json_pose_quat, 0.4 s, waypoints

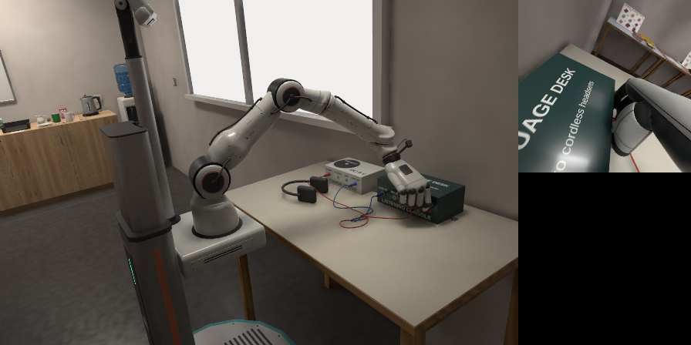R 708 -279 31, 11 -2 -99, -18 -98 0, 0, tips 15 56 152, 26 78 157, 9 65 89, -15 62 79, -31 59 72. Base. Camera -334 -1039 660, 46 82 -34, 85 -51 -10
{"arm": {"position": [0.708, -0.279, 0.031], "rotation": [0.003, 0.994, -0.090, 0.056], "gripper": 0.000, "thumb": [0.015, 0.056, 0.152], "index": [0.026, 0.078, 0.157], "middle": [0.009, 0.065, 0.089], "ring": [-0.015, 0.062, 0.079], "little": [-0.031, 0.059, 0.072]}, "base": [0.000, 0.000, 0.000]}

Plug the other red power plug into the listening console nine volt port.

{"arm": {"position": [0.716, -0.277, 0.034], "rotation": [0.004, 0.995, -0.068, 0.072], "thumb": [0.027, 0.077, 0.141], "index": [0.031, 0.055, 0.141], "middle": [0.009, 0.065, 0.088]}, "base": [0.000, 0.001, 0.000]}
